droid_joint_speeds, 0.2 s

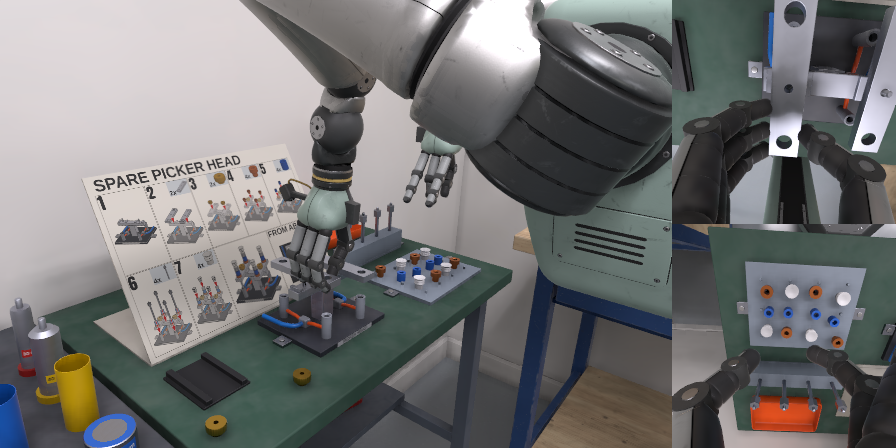R joints 132 51 -132 120 -71 18 55, 463 -295 177, 1 0 -100, -14 99 0, 42, tips 0 -32 145, 23 102 130, 0 29 146, -23 102 130. L joints 120 15 -123 117 -59 12 -82, 452 68 120, 6 5 -100, 1 -100 -5, 22, tips 0 21 144, 23 -19 147, 0 -18 147, -23 -18 146. Torso joints 761. Base. Camera -47 613 463, 62 -71 -33, -75 -66 2

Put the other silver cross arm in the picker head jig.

[0.00, 0.00, 0.00, 0.00, 0.00, 0.00, 0.00, 0.66, 0.000, 0.000, 0.000, 0.000, 0.000, 0.000, 0.000, 0.000, 0.000, 0.000, 0.000, 0.000, -0.07, -0.03, -0.03, -0.03, 0.02, -0.07, 0.00, 0.94, 0.000, 0.000, 0.000, 0.000, 0.000, 0.000, 0.000, 0.000, 0.000, 0.000, 0.000, 0.000, 0.000, 0.000, 0.000, 0.00]
